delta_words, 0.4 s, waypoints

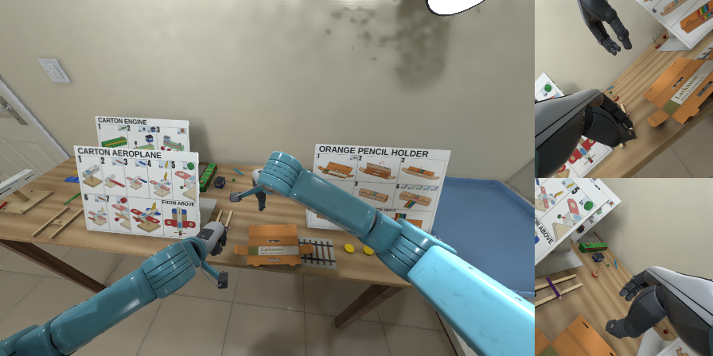R -24 401 364, -7 100 6, -18 -7 98, 50, tips 15 14 124, 21 79 125, 4 80 125. L -138 496 262, 1 99 17, -12 17 -98, 2, tips 15 -38 125, 21 -56 126, 4 -56 125. Base. Head 3 41. Camera 569, 0 66 75, 100 0 0

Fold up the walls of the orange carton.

R right 71 down 69 near 16 tipaway 3 cw 10 tipright 3t500499500m500500500 L down 1 open 1t500501500i500501499m499500500 B500500500
